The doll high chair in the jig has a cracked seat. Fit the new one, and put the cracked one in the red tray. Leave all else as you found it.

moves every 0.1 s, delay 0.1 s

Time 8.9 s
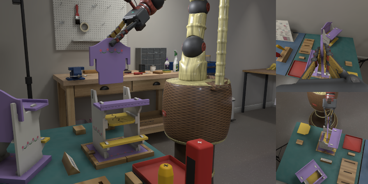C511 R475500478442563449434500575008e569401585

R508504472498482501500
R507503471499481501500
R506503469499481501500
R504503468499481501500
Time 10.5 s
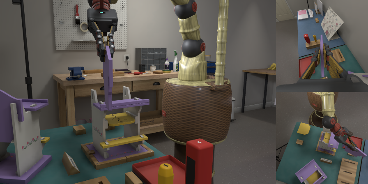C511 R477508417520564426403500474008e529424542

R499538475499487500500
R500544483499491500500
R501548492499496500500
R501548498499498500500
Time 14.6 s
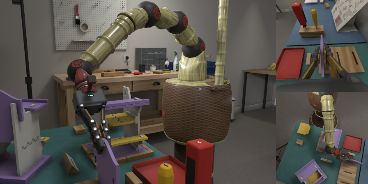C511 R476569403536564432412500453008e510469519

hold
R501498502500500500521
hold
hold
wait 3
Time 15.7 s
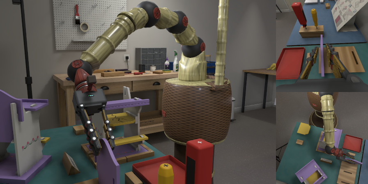C511 R476569404536564432412500453030e510469520

hold
R500488503
R500476504
R499462507
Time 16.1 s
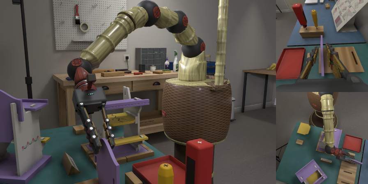C511 R475566404536564432412500453030e510468520

R499455511500500501500
R497451518497498503500
R497454526495497506500
R496462535493495509500
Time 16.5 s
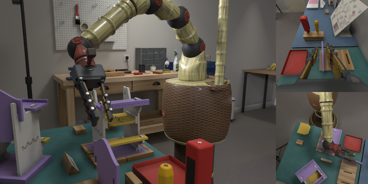C511 R474548409535563431412496452030e513455526

R496470542491493511500
R497477545489493512500
R496479545489493513500
R496480546489493513500
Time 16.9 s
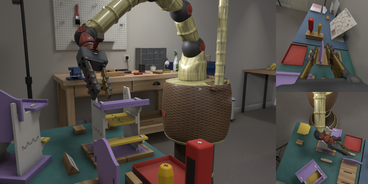C511 R472536427530558424419473448030e516439539

R497481546489492513500
R497484546489493513500
R497487545489494513500
R497492546489494513500
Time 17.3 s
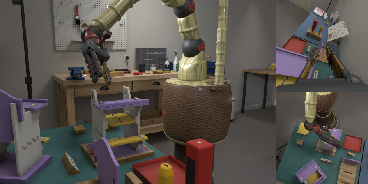C511 R470528447527550417432449447030e519431553

R497495546489494514500
R497499546488495514500
R498503546488496513500
R498508546488497513500
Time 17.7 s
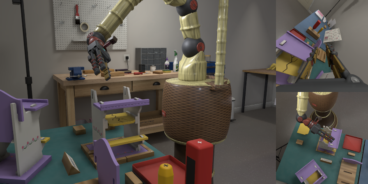C511 R468527467523540411448428454030e521428565

R498510546488498514500
R498514546488498514500
R498517545487498514500
R499521543487499513500
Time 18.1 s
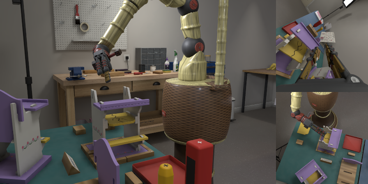C511 R467532486519527406467411468030e518431574

R500523541487499513500
R502528536488499514500
R503533528488500514500
R506541513488501512500
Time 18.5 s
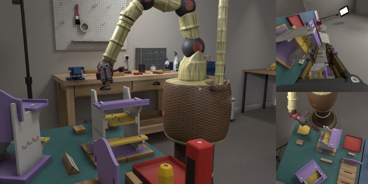C511 R466544503516512402486402485030e510442582

R508546500490501509500
R508544494493501506500
R506537494495501504500
R504527497498501503500
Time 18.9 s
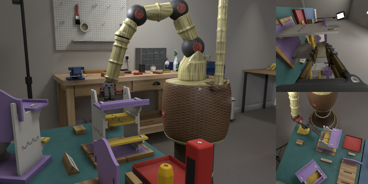C511 R469563503514501401498400499030e499463581

R502518500
R502510501
R502505501500500500500
hold
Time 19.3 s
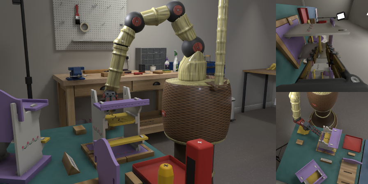C511 R470571502514500401500400500030e496472579

hold
hold
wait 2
R503501492500500500495
R506503482
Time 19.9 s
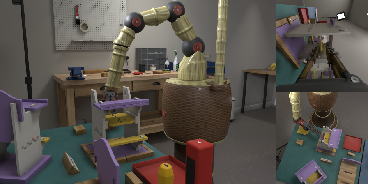C511 R470571502514500401500400500030e496473579

R507504477501500500500
R506502478
R504499481
R503498484
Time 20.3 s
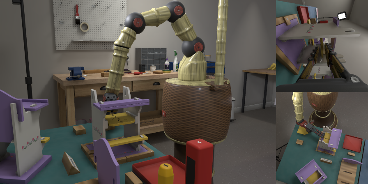C511 R472573492514501401500400499025e497474572

R502498491
hold
hold
R500498501500500500475
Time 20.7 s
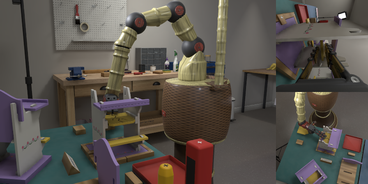C511 R473573488514501401500400499025e498474569

hold
R501498501
hold
hold
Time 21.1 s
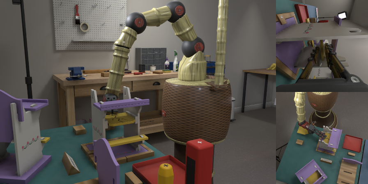C511 R473573488514501401500400499022e498474569

hold
hold
hold
hold
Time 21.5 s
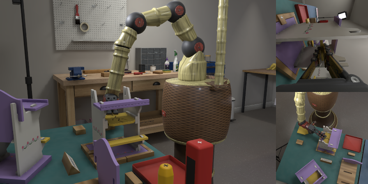C511 R473573488514501401500400499009e498474569

hold
R496498510
R491498520
R485498531
